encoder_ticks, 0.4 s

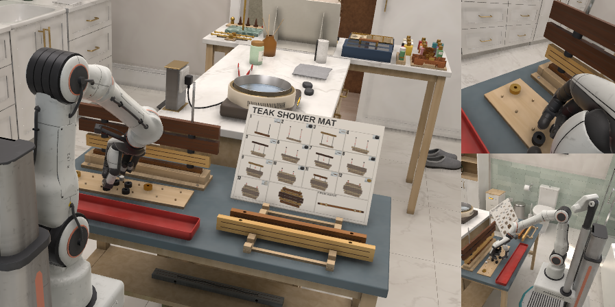R joints 6 0 129 42 50 -82, 506 115 46, -17 29 -94, 87 49 0, 16, tips 24 40 155, 24 93 157, 9 62 105, -14 57 94, -30 55 85. Torso joints 285. Base. Camera -881 -625 856, 88 23 -41, 28 -96 7
2121,2045,3511,2531,2622,1118,16,24,40,155,24,93,157,9,62,105,-14,57,94,-30,55,85,285,0,0,2048

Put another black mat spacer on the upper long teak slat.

2111,2106,3492,2583,2594,1079,17,24,40,155,24,93,156,9,62,106,-14,58,94,-30,55,85,285,0,0,2048
